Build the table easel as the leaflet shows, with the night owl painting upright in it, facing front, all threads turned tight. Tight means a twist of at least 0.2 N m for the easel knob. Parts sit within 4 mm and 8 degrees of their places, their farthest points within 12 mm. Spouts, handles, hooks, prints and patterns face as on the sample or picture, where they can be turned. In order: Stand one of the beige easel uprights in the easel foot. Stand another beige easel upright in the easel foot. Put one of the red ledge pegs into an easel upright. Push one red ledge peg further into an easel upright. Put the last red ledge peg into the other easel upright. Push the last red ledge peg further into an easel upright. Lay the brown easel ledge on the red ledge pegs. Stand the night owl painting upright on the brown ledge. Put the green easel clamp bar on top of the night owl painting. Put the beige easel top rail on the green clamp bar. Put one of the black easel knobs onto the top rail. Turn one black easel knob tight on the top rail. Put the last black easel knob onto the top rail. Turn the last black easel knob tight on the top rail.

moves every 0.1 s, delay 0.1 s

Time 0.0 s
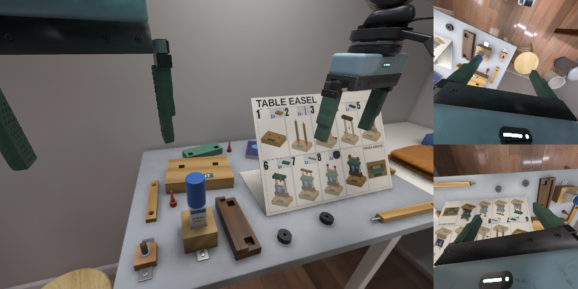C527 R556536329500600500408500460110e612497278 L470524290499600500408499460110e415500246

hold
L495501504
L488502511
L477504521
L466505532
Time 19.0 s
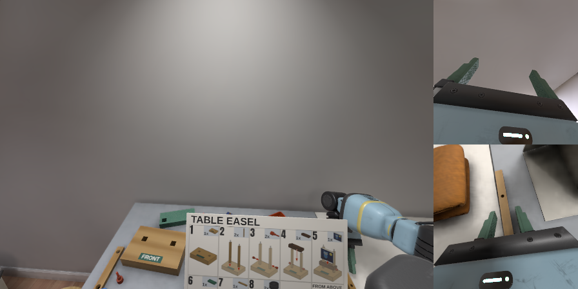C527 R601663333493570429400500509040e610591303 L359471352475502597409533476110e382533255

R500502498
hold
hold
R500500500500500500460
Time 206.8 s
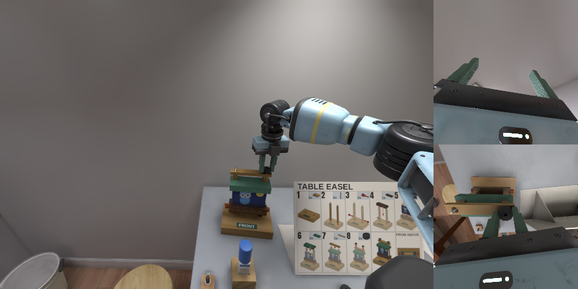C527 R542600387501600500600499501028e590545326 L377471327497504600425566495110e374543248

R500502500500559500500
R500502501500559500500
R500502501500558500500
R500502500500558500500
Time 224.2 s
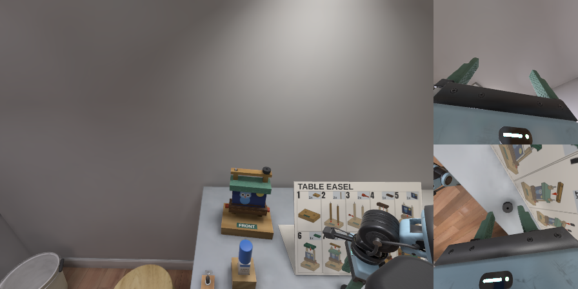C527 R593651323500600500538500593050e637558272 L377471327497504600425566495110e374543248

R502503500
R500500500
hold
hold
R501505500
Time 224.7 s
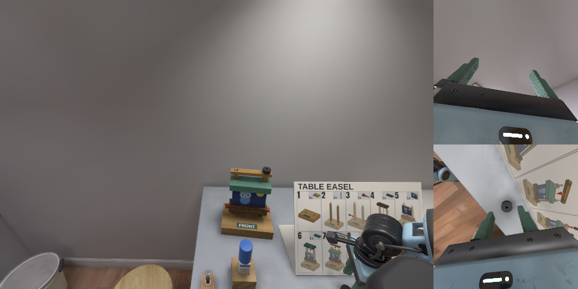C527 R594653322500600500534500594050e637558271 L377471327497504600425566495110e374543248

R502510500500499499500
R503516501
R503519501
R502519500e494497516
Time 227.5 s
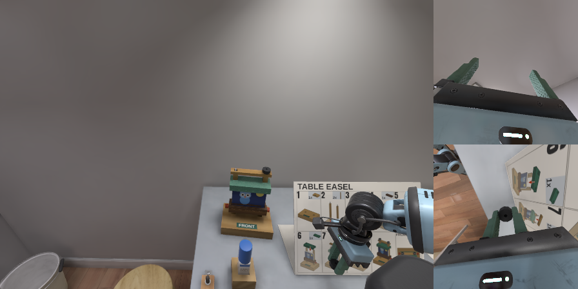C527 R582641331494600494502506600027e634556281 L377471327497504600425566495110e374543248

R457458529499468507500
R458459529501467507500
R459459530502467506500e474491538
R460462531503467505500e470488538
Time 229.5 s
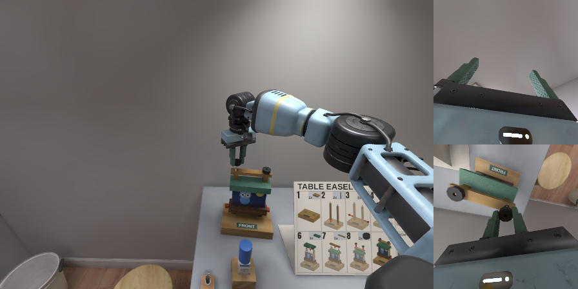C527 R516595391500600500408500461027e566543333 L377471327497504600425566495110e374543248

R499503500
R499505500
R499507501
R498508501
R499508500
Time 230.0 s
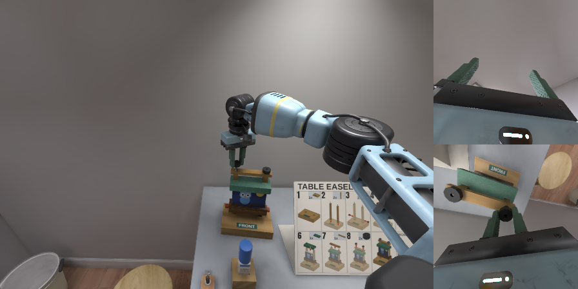C527 R515596391500600500408500461027e566544333 L377471327497504600425566495110e374543248

R500506500
R500504500
R500503500
hold
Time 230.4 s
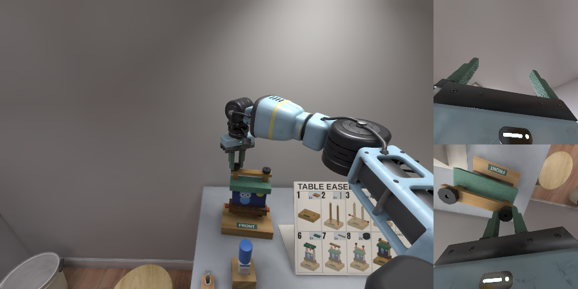C527 R515599391500600500408500461027e566545333 L377471327497504600425566495110e374543248

hold
R500500500
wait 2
R500502500
R500503500
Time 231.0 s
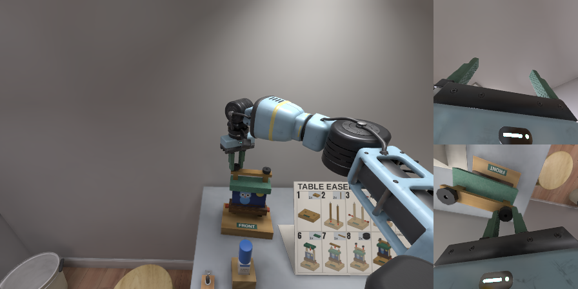C527 R515600391500600500408500461027e566546333 L377471327497504600425566495110e374543248

hold
R500503501501500500500
hold
hold
R500503501501523500500
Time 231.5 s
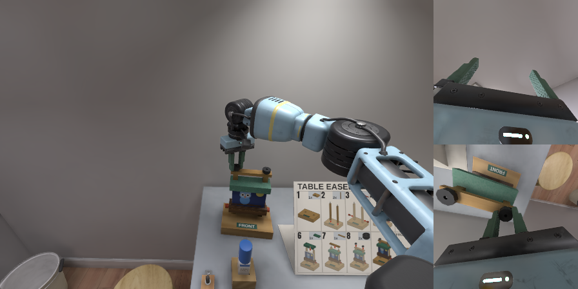C527 R515600391500600500408500461027e566546333 L377471327497504600425566495110e374543249

R500503501501546500500
R500503501501555500500
R501502501501556500500
R501502501500556500500
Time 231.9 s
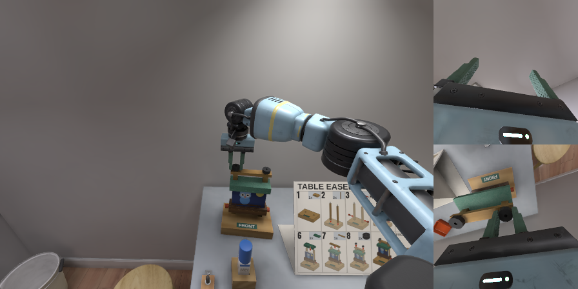C527 R515600391501600500403501523027e566546333 L377471327497504600425566495110e374543249

R500502502500555500500
R500502501501556500500
R500502501501556500500e502496499
R500502501501556500500
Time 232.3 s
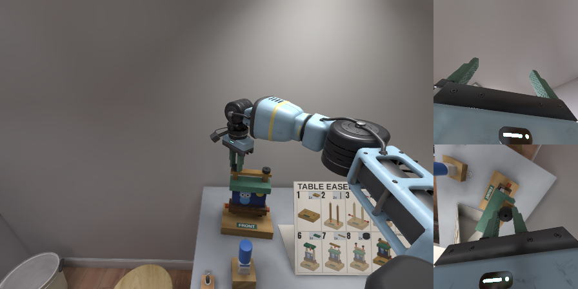C527 R515600391501600500450501587027e566546333 L377471327497504600425566495110e374543248

R500502501501556500500
R500502501501556500500
R500502501501556500500
R500502501501556500500
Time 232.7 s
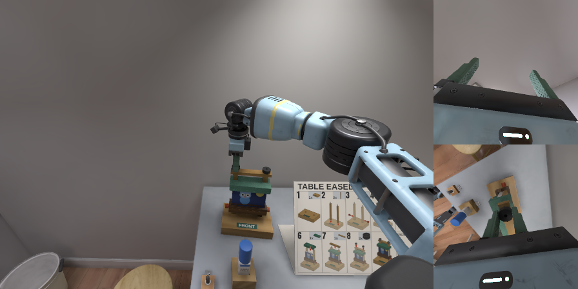C527 R515600391501600500529500596027e566544333 L377471327497504600425566495110e374543248

R500502501501556500500
R501502502501556500500
R500502502501556500500e501496499
R500502501501556500500
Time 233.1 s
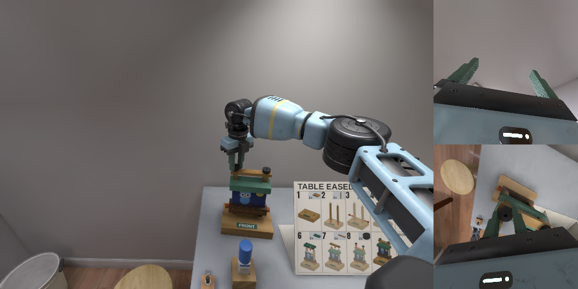C527 R515600391501600499590500544027e566544333 L377471327497504600425566495110e374543248

R500502501501556500500
R501502501501556500500
R501502502501556500500
R501502501501556500500
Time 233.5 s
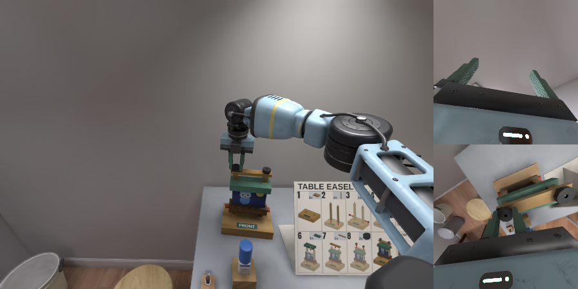C527 R515600391501600500593499464027e566543333 L377471327497504600425566495110e374543248

R500502501501556500500
R500502501501557500500e500495499
R500502502501557500500
R501502502501556500500
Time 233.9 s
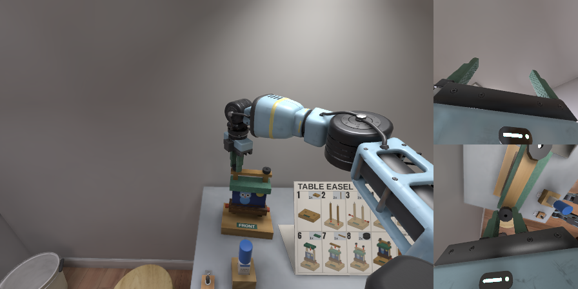C527 R515600391501600500537499407027e565542333 L377471327497504600425566495110e374543249

R501502501501555500500
R501502501501555500500
R501502501501552500500
R500502501501533500500
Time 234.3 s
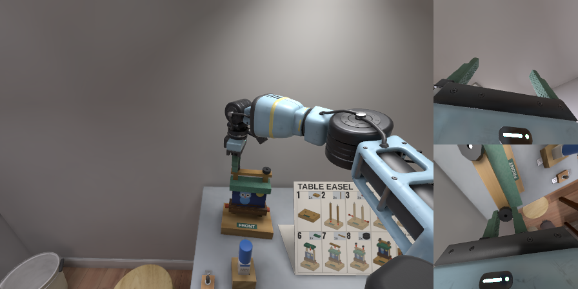C527 R515600391501600500458500409027e565541332 L377471327497504600425566495110e374543248

hold
R500502501501502500500
hold
hold
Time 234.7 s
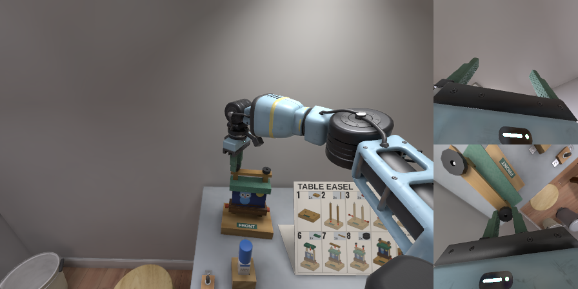C527 R515600391501600500440500420027e565540332 L377471327497504600425566495110e374543248

R501501502500500500512
R501500502500496500500
R500499501501476500500
R500497500501454500500
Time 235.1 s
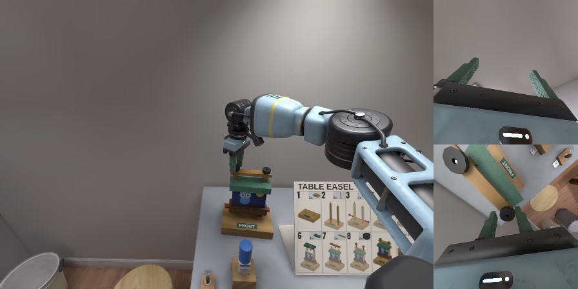C527 R515600391501600500445500416039e565541332 L377471327497504600425566495110e374543248

R500498499500444500500
R500500499500443500500
R500501500500443500500e501500499
R500501501500443500500
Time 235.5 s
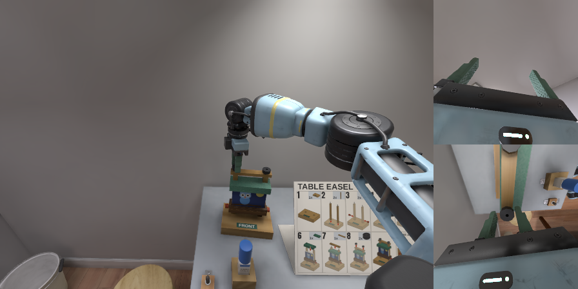C527 R515599391501600500523500403039e566542332 L377471327497504600425566495110e374543248

R500499501501443500500
R500501500500443500500
R500500500500443500500
R500500500500443500500
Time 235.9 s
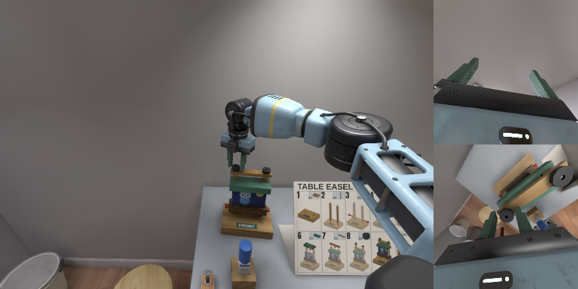C527 R515600391500600500588500453039e566542333 L377471327497504600425566495110e374543248

R500500500501443500500
R500501500500443500500
R500501500500442500500
R500500500500442500500e500499500
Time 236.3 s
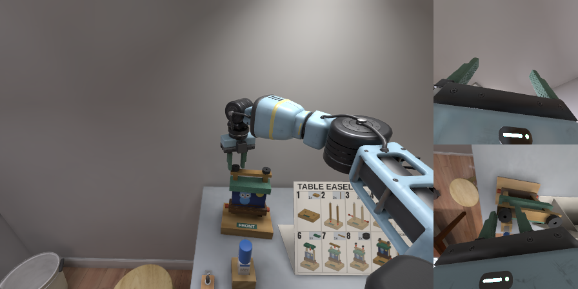C527 R515600391500600500593500536039e566544333 L377471327497504600425566495110e374543248

R500500500501443500500
R499499500501443500500
R500500500500443500500
R500500500500443499500
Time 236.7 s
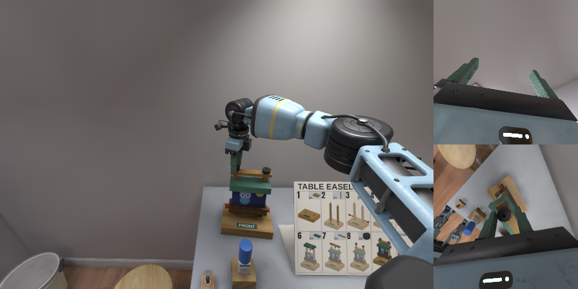C527 R515599391500600501535499594039e566544333 L377471327497504600425566495110e374543248

R500500500500443500500
R500500500500442500500
R501501500500442500500
R500501500500443500500e499499500
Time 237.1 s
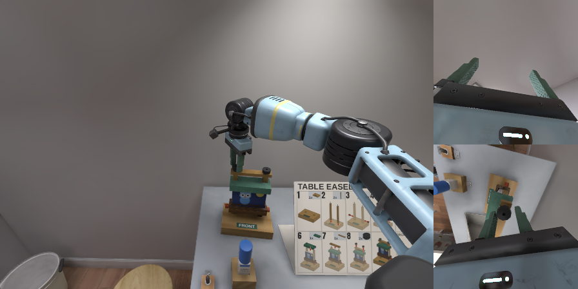C527 R515599391500600500452500588039e566545333 L377471327497504600425566495110e374543248

R500500500500443500500
R499499500501443500500
R500501500500443499500
R500500500500446499500
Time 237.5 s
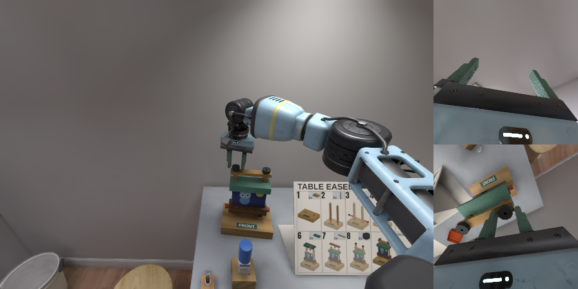C527 R515600391500600500402500522039e566545333 L377471327497504600425566495110e374543248

R500500500500460500500
R500500500500475500461
R500500500500488500500
hold
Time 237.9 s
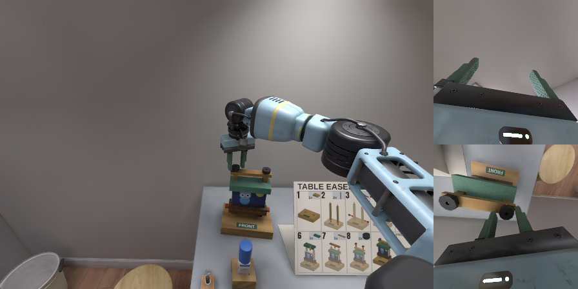C527 R515600391501600500405501470039e566546333 L377471327497504600425566495110e374543248

hold
hold
hold
hold
